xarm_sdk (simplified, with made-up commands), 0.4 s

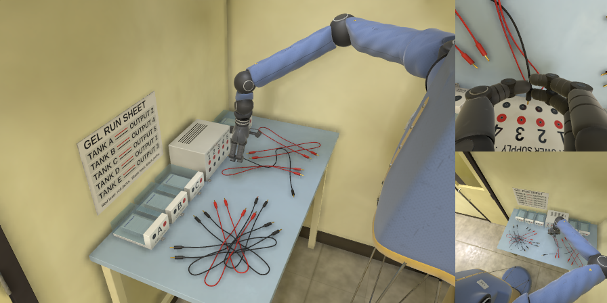R 797 -341 77, 9 3 -100, -22 98 1, 0, tips 0 -13 159, 15 6 159, -15 11 160. Base. Camera 136 843 1016, 43 -71 -55, -86 -51 -2
arm.set_servo_cartesian([796.5, -340.5, 77.3, 179.6, 5.2, -167.5])
arm.set_gripper_position(0)
arm.move_thumb(0.0, -13.2, 158.8)
arm.move_index(15.2, 6.3, 158.5)
arm.move_middle(-15.2, 11.0, 160.5)
base.move(0.0, 0.0, 0.0)

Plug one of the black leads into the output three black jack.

arm.set_servo_cartesian([830.1, -341.7, 43.9, 179.9, 5.7, -170.0])
arm.move_thumb(0.0, -7.6, 155.4)
arm.move_index(15.2, 4.5, 157.2)
arm.move_middle(-15.2, 5.8, 158.1)
base.move(0.0, 0.2, 0.0)
